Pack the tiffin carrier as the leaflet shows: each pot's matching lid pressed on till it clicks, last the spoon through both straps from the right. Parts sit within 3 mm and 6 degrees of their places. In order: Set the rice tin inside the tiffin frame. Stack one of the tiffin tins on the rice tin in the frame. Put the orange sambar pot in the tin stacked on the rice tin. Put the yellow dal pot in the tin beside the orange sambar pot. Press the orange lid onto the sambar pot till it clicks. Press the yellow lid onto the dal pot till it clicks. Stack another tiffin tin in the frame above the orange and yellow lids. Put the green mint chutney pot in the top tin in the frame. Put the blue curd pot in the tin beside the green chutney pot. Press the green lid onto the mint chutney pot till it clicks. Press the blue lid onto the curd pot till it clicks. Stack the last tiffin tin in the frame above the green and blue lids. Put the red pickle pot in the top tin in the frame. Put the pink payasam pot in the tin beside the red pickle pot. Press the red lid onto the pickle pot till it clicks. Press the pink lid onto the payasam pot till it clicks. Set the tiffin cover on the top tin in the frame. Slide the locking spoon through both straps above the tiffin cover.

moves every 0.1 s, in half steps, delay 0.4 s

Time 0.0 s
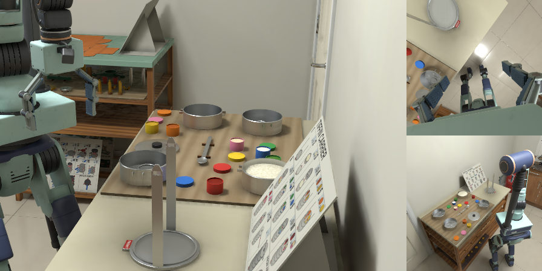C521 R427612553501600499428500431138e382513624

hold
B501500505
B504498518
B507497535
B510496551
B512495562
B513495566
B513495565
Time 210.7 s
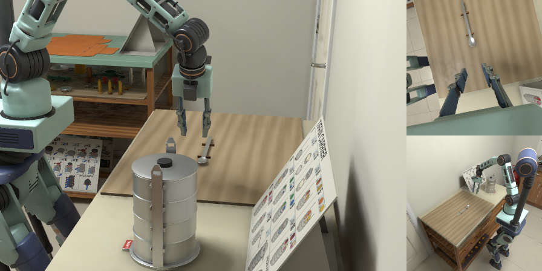C521 R500636612504594535599500487045e425524610

R512530563
R507520543
R505512528e511504513
R503504511e506502510
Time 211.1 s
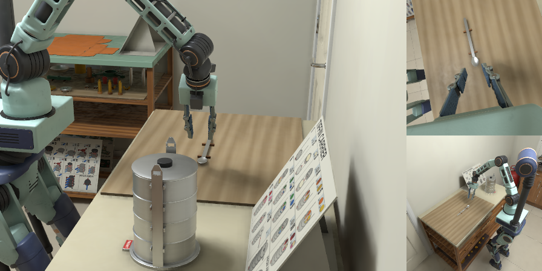C521 R504646632506591542599500487045e431527611

hold
hold
hold
hold
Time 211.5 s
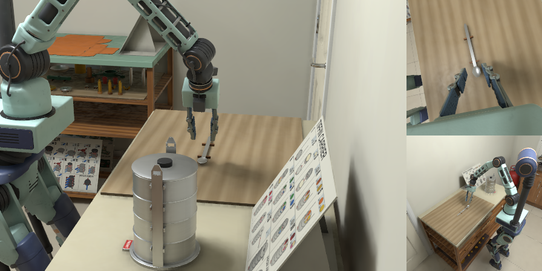C521 R506650641506591542599500487045e435529614

R500518500
R501538498
R501556498
R499560497
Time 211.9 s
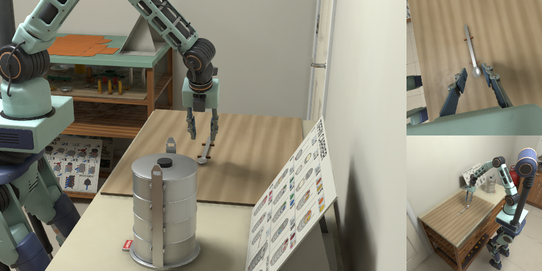C521 R506650641506591542599500487045e435529615

R498554499
R500540500
R499528502
R500520500
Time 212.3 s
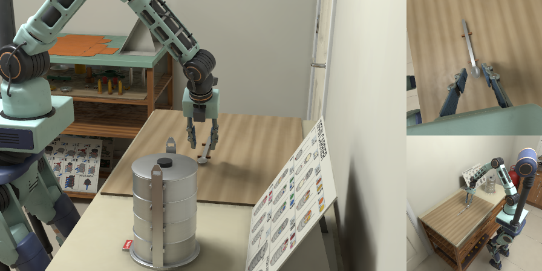C521 R506659641506591542599500487045e439532613

R500512500
hold
hold
hold
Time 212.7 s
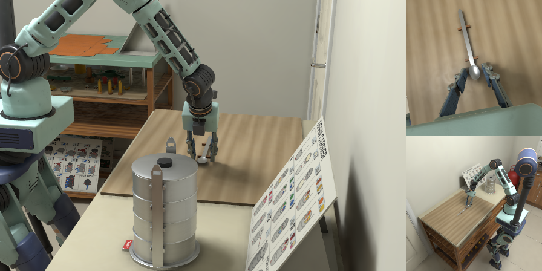C521 R506667641506591542599500487045e443537610

R500500500500500500472
hold
hold
hold
hold
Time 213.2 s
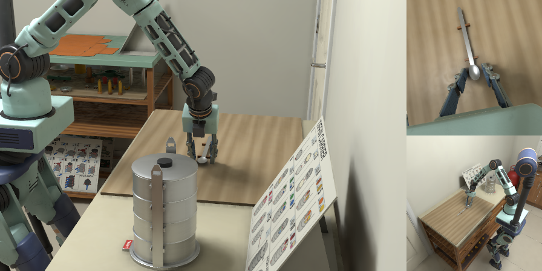C521 R506668641506591542599500487044e444538610

hold
R500488500
R500470500
R499444497
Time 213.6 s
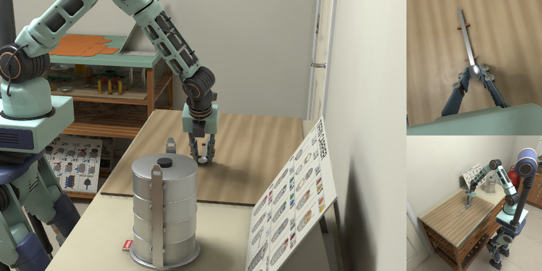C521 R506668641506591542599500487028e444538610

R499422495
R497410482
R494406462
R492412445
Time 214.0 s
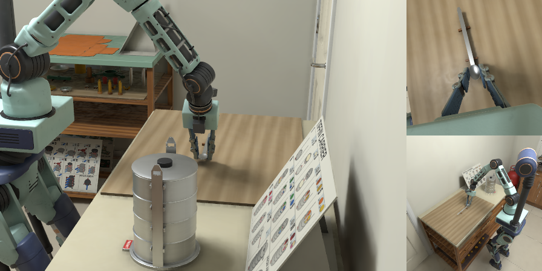C521 R506664641506591542599500487027e442537611

R491416435
R490420434
R491420432
R491422432e475486499
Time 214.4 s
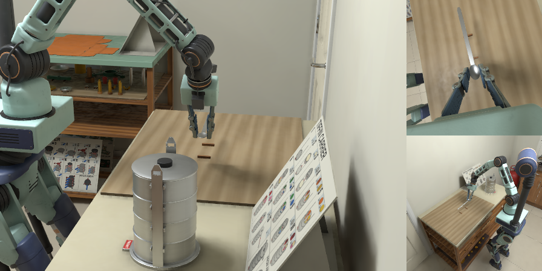C521 R505644635506591541599499486027e433528613

R490422430
R491422432
R492422431
R492422433
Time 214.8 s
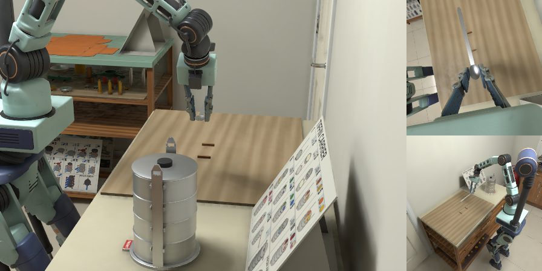C521 R503626620506591542599499487027e424523612

R491426435
R492434442
R493446452
R497462466
